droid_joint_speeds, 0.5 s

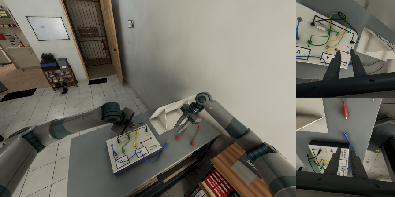R joints 40 43 -31 102 -100 99 115, 573 -252 191, -4 43 -90, -96 -25 -8, 28. L joints 65 31 -71 124 52 -89 -42, 572 38 242, 39 -26 -88, 70 -54 47, 28. Torso joints 845. Base. Camera 144 -10 766, 81 -8 -59, -10 -99 0

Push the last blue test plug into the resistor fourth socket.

[0.36, 0.20, -0.40, -0.39, 0.15, 0.04, -0.55, 0.78, -0.17, -0.36, 0.05, -0.21, -0.17, -0.15, 0.71, 0.78, -0.001, 0.000, 0.000, 0.000]
